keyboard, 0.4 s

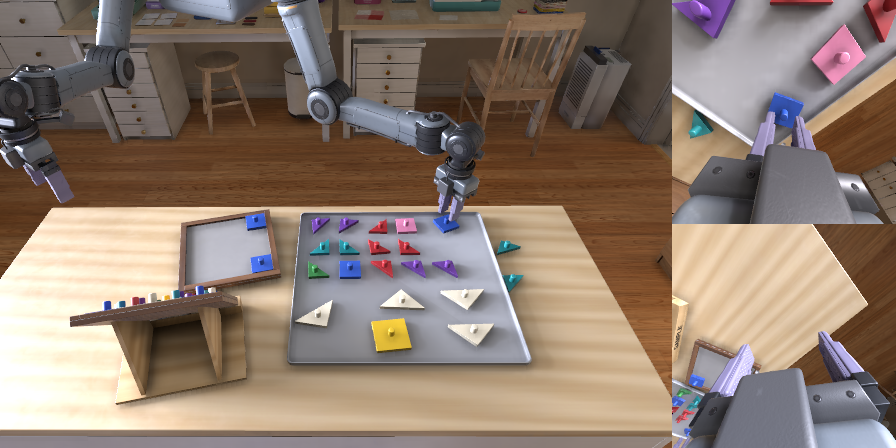R -622 579 734, 0 100 0, -81 0 59, 94. L 281 736 819, 0 100 0, -57 0 82, 27. Camera 788, -1 69 72, 100 1 0

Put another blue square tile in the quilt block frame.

L> f11
